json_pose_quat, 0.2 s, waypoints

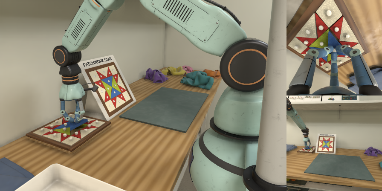R 561 22 69, -1 0 -100, -37 93 0, 7, tips 0 -11 146, 11 6 146, -10 6 146. Base. Camera -2 550 419, 42 -85 -33, -90 -45 1
{"arm": {"position": [0.561, 0.022, 0.069], "rotation": [0.005, 0.186, -0.982, 0.001], "gripper": 0.007, "thumb": [0.000, -0.011, 0.146], "index": [0.011, 0.006, 0.146], "middle": [-0.010, 0.006, 0.146]}, "base": [0.000, 0.000, 0.000]}

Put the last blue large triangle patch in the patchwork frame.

{"arm": {"position": [0.561, 0.023, 0.067], "rotation": [0.000, 0.193, -0.981, 0.001], "gripper": 0.000, "thumb": [0.000, -0.006, 0.144], "index": [0.004, 0.002, 0.143], "middle": [-0.004, 0.002, 0.143]}}
